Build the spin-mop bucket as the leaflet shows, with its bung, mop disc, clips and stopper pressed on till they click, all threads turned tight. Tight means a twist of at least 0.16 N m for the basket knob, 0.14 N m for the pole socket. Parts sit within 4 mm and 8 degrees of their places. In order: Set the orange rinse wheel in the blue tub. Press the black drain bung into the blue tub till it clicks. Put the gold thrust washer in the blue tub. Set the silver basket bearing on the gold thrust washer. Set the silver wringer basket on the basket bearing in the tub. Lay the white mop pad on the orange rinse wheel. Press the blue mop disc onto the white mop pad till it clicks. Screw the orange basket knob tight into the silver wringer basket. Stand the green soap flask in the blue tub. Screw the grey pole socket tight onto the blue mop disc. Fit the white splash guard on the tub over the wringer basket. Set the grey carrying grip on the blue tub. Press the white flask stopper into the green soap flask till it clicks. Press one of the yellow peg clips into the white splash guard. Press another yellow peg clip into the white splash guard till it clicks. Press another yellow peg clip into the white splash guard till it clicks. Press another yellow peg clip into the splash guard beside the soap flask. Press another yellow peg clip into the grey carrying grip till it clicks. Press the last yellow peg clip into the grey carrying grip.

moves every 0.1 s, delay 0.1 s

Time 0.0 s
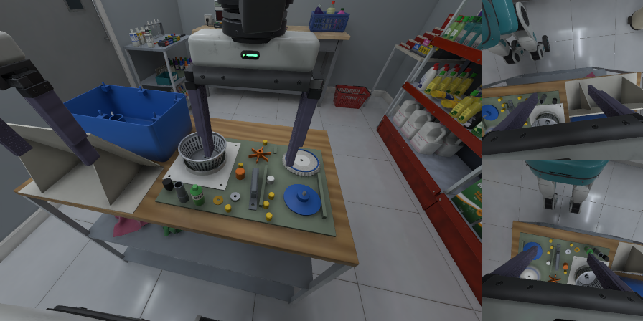C544 R503551305500600500401500517128e573494278 L420551306500600500401500517128e377490244 E509545

hold
R500498500 L500497500
R500491500e500491500 L500491500e500491500
R500483500e500482500 L500483500e500482500
R500477500e500478500 L500477500e500478500
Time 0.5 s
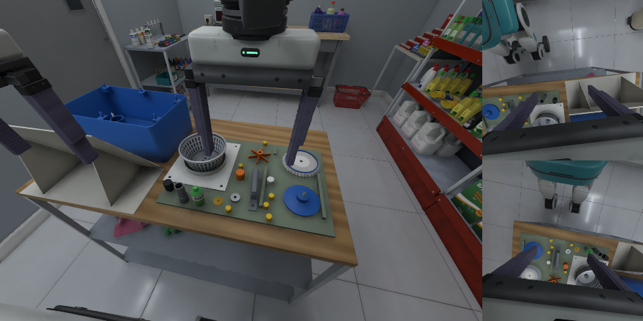C544 R503551305500600500401500517128e573493278 L420551306500600500401500517128e378490244 E509545

R500474500e499478499 L500474500e501478500
R500476500e499479499 L500477500e501479500
R500480500e500480500 L500481500e500480500
R500481500e500480500 L500481500e500480500
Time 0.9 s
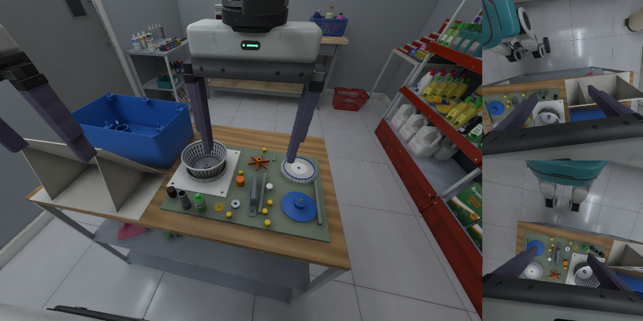C544 R503549305500600500401500517128e573493277 L420549306500600500401500517128e378490244 E509545

R500483500e501481501 L500483500e499481500
R500488500e501484501 L500488500e498484501
Le499492500
hold
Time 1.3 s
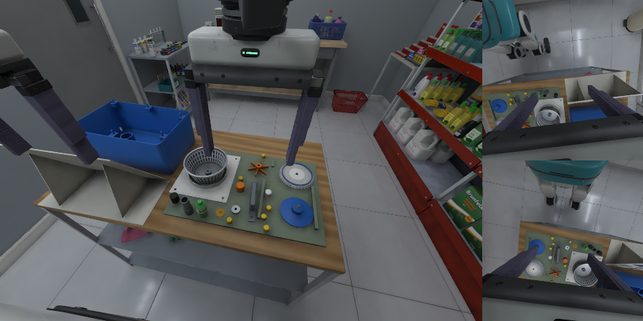C544 R503551305500600500401500517128e573494278 L420551306500600500401500517128e377490244 E509545

hold
hold
hold
E504499
E524496
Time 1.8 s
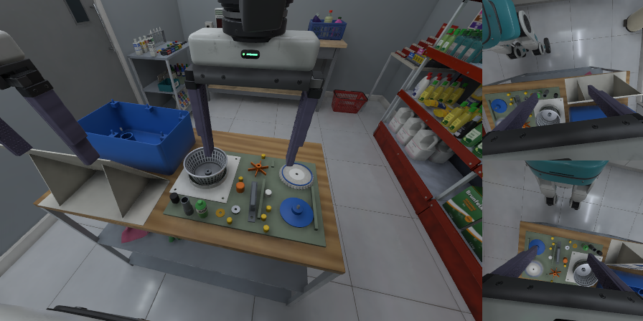C544 R504551305500600500401500517128e573494278 L420551306500600500401500517128e378490244 E510545

E553490
E579486
E587484
E572487
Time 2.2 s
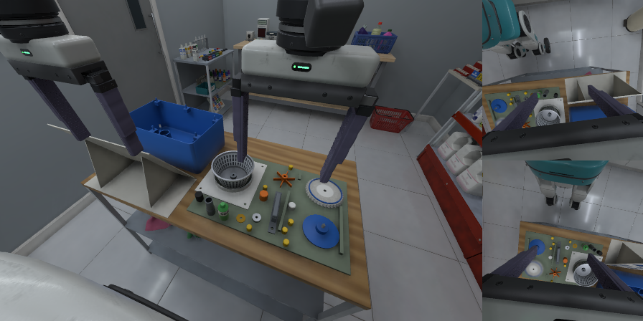C542 R525552300500600500410500544128e584495255 L445552325500600500410500544128e387491277 E526542

hold
hold
hold
hold
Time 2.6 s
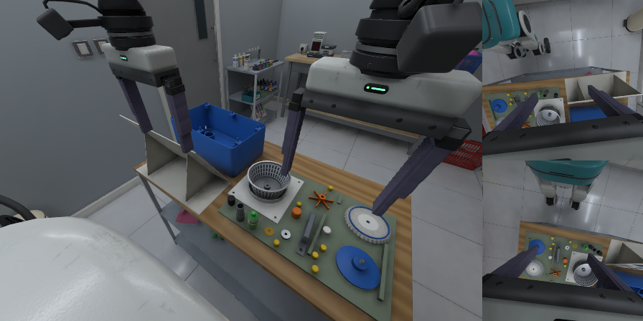C540 R535553295500600500417500556128e587495242 L459553331500600500417500557128e395492293 E534540

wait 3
B500500499
B500500496
B500500491
B500500485
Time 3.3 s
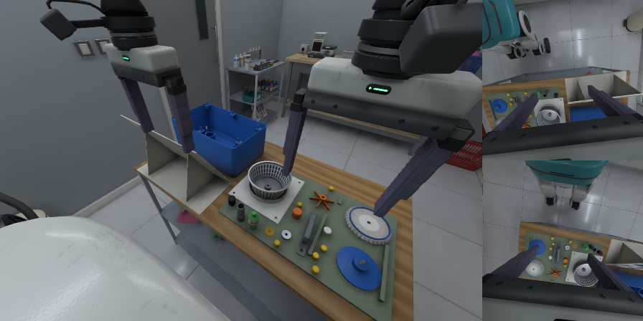C540 R535553295500600500418500557128e587495241 L460553331500600500418500557128e396492293 E534540

B500500480
B500500475
B500500470
L501500500 B500500464
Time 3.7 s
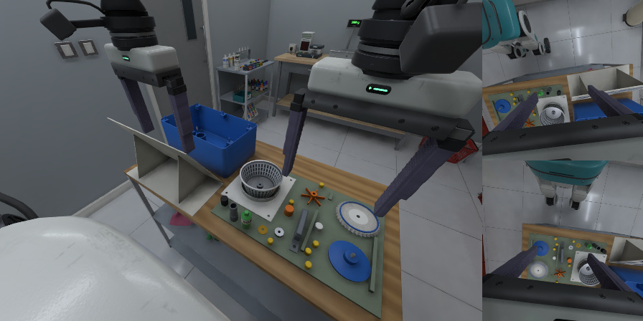C540 R535553295500600500418500557128e587495240 L460553331500600500418500557128e396492294 E534540

B500500459
R501500499 B500500455
B500500451
B500500447
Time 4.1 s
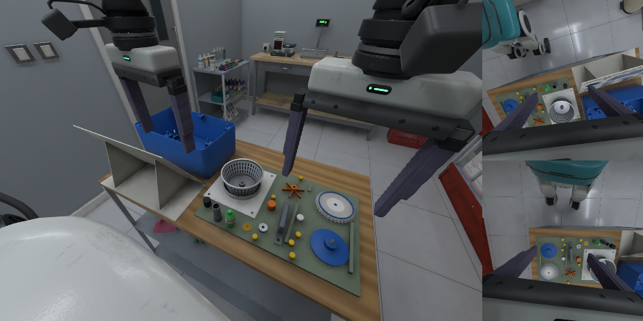C540 R535553295500600500418500557128e587495241 L460553331500600500418500557128e395492293 E534540

B500500442
B500500438
B500500435
L501500500 B500500432
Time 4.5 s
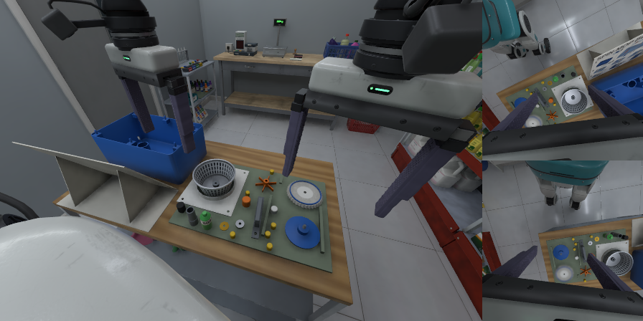C540 R535553295500600500418500557128e587495241 L460553331500600500418500557128e395492293 E534540

B500500429
B500500426
B500500423
B500500421
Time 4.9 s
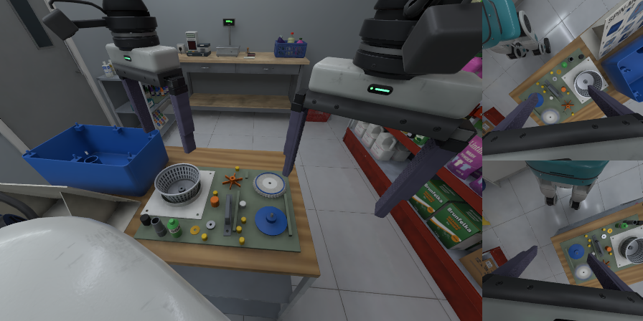C540 R535553295500600500418500557128e588495238 L460553331500600500418500557128e398492296 E534540

B500500420
B500500419
B500500418
B500500417
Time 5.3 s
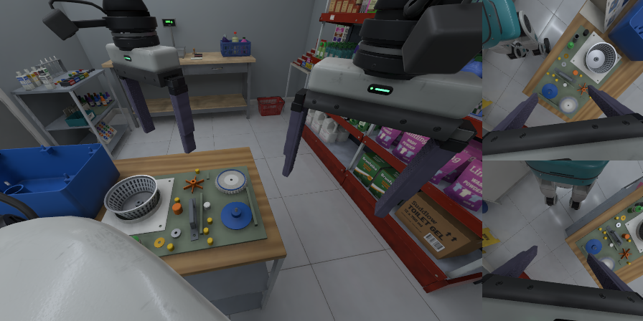C540 R535553295500600500418500557128e588495238 L460553331500600500418500557128e398491296 E534540

R501500500 B500500416
B500500416
B500500416
B500500417
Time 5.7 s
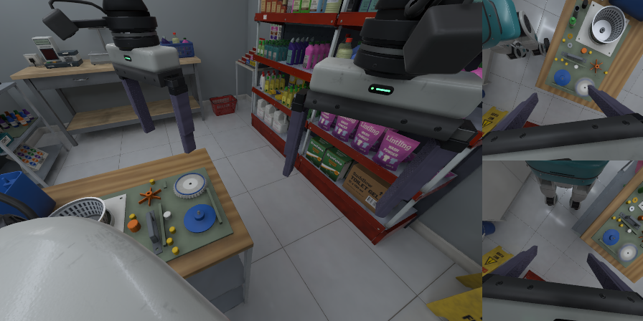C540 R535553295500600500418500557128e588495238 L460553331500600500418500557128e398491296 E534540

B500500419
B500500420
B500500421
B500500423
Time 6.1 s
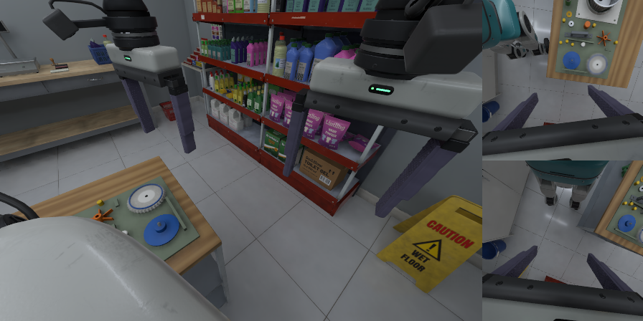C540 R535553295500600500418500557128e588495238 L460553331500600500418500557128e398491296 E534540

B500500426
B500500429
B500500432
B500500435
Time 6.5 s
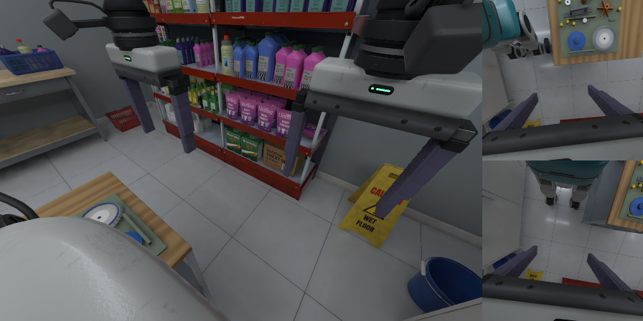C540 R535553295500600500418500557128e588495239 L460553331500600500418500557128e398491296 E534540

R499500500 B500500438
B500500442
B500500446
L499500500 B500500451
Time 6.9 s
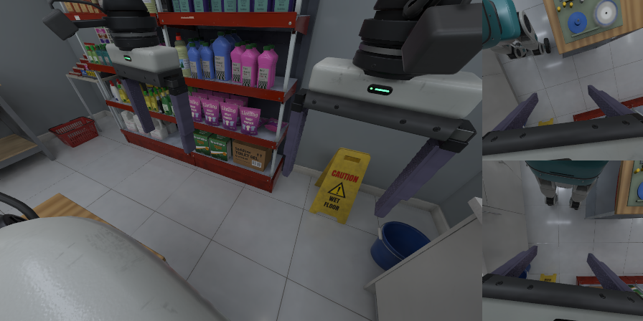C540 R535553295500600500418500557128e588495240 L460553331500600500418500557128e397492295 E534540

B500500455
B500500460
B500500464
B500500469
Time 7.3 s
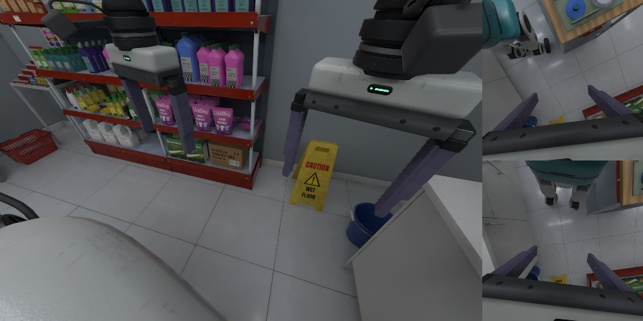C540 R535553295500600500418500557128e587495242 L460553331500600500418500557128e395492293 E534540

B500500475
B500500480
R499500500 L499500500 B500500485
B500500490
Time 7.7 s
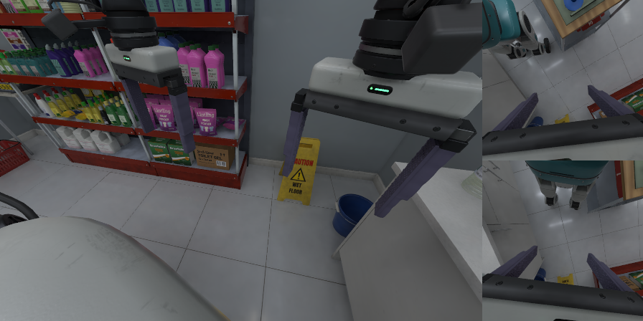C540 R535553295500600500418500557128e587495241 L460553331500600500418500557128e396492294 E534540

hold
B507500500
B522500500
B536500500
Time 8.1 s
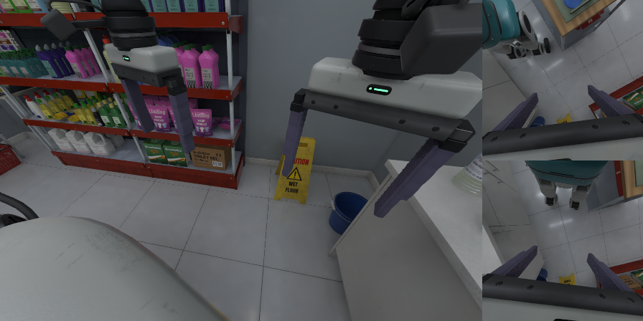C540 R535552295500600501417500557128e588495243 L460552332501600501418500557128e396492294 E534540

B544500500
R501501502 B542500500
L499499499 B531500499
B514500500
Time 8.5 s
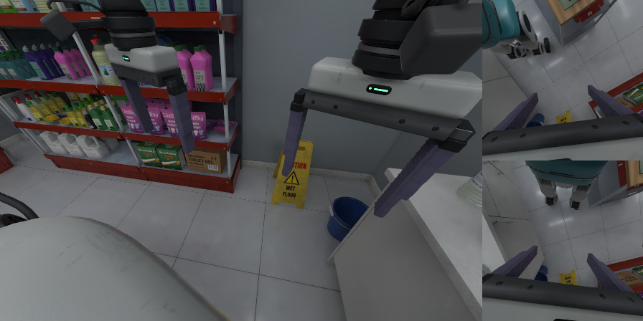C540 R535553295500600500418500557128e587495242 L459553331500600500418500557128e395492294 E534540

B503500502
B502500507
B507500513
B512500518
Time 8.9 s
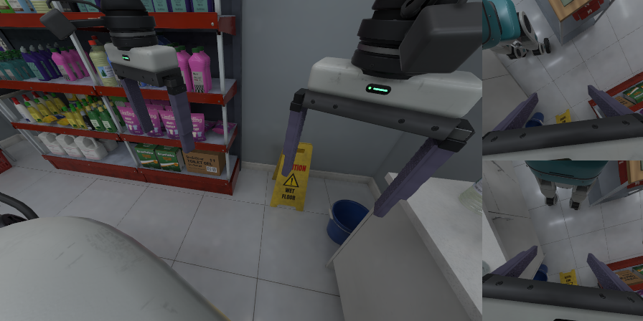C540 R535552295500600500417500556128e587495243 L460552332501600500418500557128e395492293 E534540

B517500523
B520501529
L499500500 B524501534
B527501539
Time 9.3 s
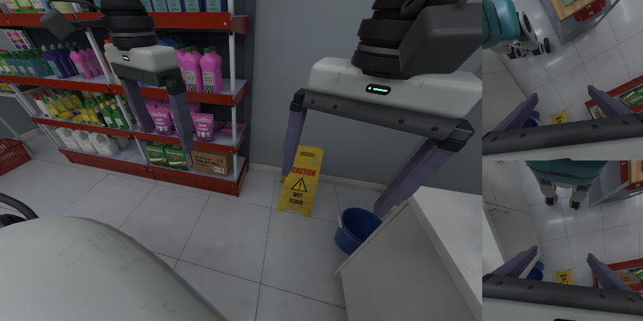C540 R535553295500600500418500557128e587495245 L459552331500600500418500557128e395492293 E534540

B531501543
R500500501 B534501548
B536502553
B539502557
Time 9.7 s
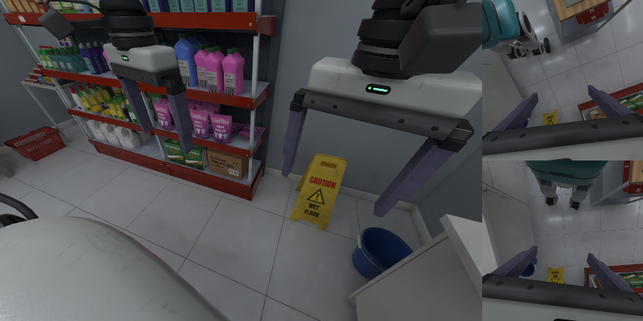C540 R535553295500600500418500557128e587495246 L459552331501600500418500557128e394492293 E534540

B542502560
B544503564
B547503567
L498501500 B549503571
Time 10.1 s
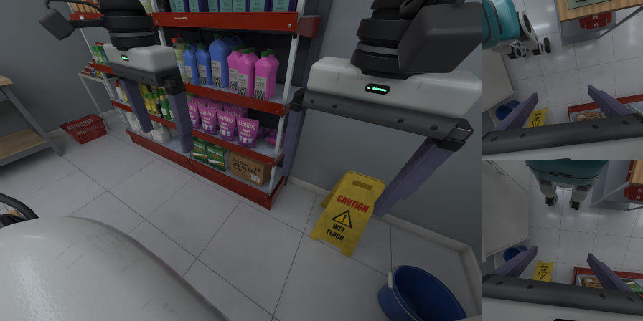C540 R535553295500600500418500557128e587495247 L459552331501600500418500557128e394492293 E534540

B551503574
R499500500 L500500500 B552504576
B554504577
B555504579
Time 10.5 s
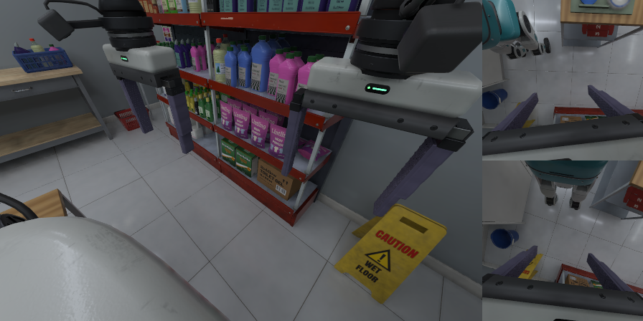C540 R535553295500600500418500557128e586495242 L459553331501600500418500557128e395492293 E534540

B556504582
L499500500 B557505583
B558505583
B558504583
